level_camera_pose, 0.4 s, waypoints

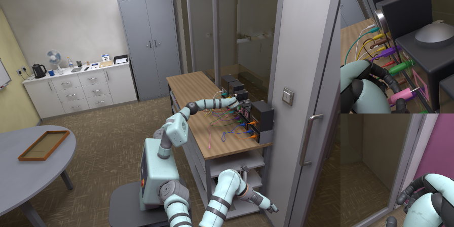R 277 770 550, 41 85 32, 62 0 -79, 12, tips 14 22 91, 14 57 92, 6 36 62. L 415 884 1460, 46 88 8, 17 0 -98, 2, tips 15 -28 90, 17 -47 92, 5 -38 52. Base. Camera 1013, -7 49 87, 99 13 0
R569693388541585532562500421012t500500500i500500500m500500500 L604721615546588508517500402002t500500500i500500500m500500500 B500500500

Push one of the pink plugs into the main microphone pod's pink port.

R569692388541585532562499421013m500500499 L605721615546588508517500402000t502488494i501512492
